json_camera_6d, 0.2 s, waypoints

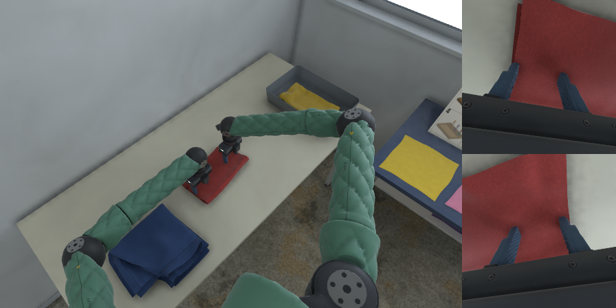R -2 11 1466, 1 59 81, 64 -63 45, 61. L -133 140 1373, 1 59 81, 64 -62 46, 61. Base. Camera 1219, -1 -59 -81
{"right": {"position": [-0.002, 0.011, 1.466], "rotation": [-0.772, -0.511, 0.379, 0.636, -0.628, 0.449], "gripper": 0.061}, "left": {"position": [-0.133, 0.140, 1.373], "rotation": [-0.772, -0.509, 0.380, 0.635, -0.624, 0.455], "gripper": 0.061}, "base": [0.000, 0.000, 0.000]}

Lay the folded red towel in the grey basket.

{"right": {"position": [-0.002, 0.014, 1.471], "rotation": [-0.772, -0.512, 0.378, 0.636, -0.628, 0.449], "gripper": 0.061}, "left": {"position": [-0.133, 0.144, 1.378], "rotation": [-0.773, -0.511, 0.377, 0.635, -0.624, 0.456], "gripper": 0.061}, "base": [0.000, 0.000, 0.000]}
